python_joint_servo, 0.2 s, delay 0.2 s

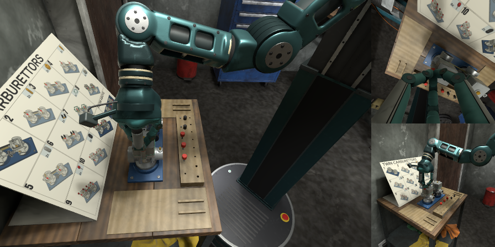R joints 36 32 72 40 -98 101, 507 -222 146, 1 0 -100, -64 -77 0, 0, tips 0 -7 153, 7 4 152, -5 3 151. Torso joints 836. Base. Camera 657 40 520, -52 -46 -72, -72 69 8
arm.servo_j([0.625, 0.556, 1.249, 0.703, -1.705, 1.767])
arm.gripper.move(0.000)
arm.move_thumb(0.000, -0.007, 0.153)
arm.move_index(0.007, 0.004, 0.152)
arm.move_middle(-0.005, 0.003, 0.151)
torso.move(0.836)
base.move(0.000, 0.000, 0.000)

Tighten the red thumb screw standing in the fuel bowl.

arm.servo_j([0.545, 0.388, 1.512, 0.308, -1.279, 2.675])
arm.gripper.move(0.003)
arm.move_thumb(0.000, 0.007, 0.146)
arm.move_index(-0.006, -0.004, 0.143)
arm.move_middle(0.009, -0.005, 0.143)
